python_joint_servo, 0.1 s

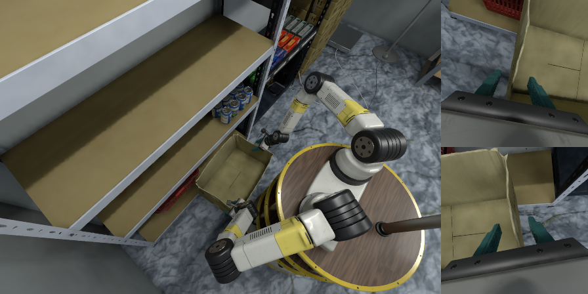R joints 39 91 15 104 0 -38 -55, 521 -212 463, 44 8 -89, 17 -98 0, 61. L joints 63 97 21 118 6 -53 -71, 392 236 463, 36 2 -93, 6 -100 0, 61. Camera 310 477 1724, 28 -37 -89, -77 -64 3
right.servo_j([0.688, 1.593, 0.256, 1.814, -0.004, -0.662, -0.954])
right.gripper.move(0.061)
left.servo_j([1.098, 1.697, 0.364, 2.056, 0.098, -0.931, -1.238])
left.gripper.move(0.061)

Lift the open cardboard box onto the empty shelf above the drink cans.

right.servo_j([0.691, 1.643, 0.251, 1.749, -0.018, -0.644, -0.953])
right.gripper.move(0.058)
left.servo_j([1.102, 1.743, 0.357, 1.990, 0.084, -0.908, -1.244])
left.gripper.move(0.058)
